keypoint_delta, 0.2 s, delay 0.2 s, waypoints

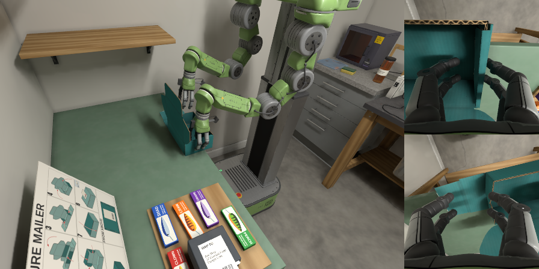R -68 621 1022, -15 99 -8, 28 -3 -96, 63, tips 19 -40 147, 18 39 147, -18 39 147, -18 -39 147. L 4 686 766, -13 99 -6, 44 0 -90, 44, tips 19 30 146, 18 -30 147, -18 -30 146, -18 30 146. Base. Camera 1550, 3 64 77, 100 -4 0

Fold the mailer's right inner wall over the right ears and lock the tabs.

R522509539497504552487492444t500474500i500529499m500529499r500471499 L486529498526502508522502516t500500500i500500500m500500500r500500500 B500500500
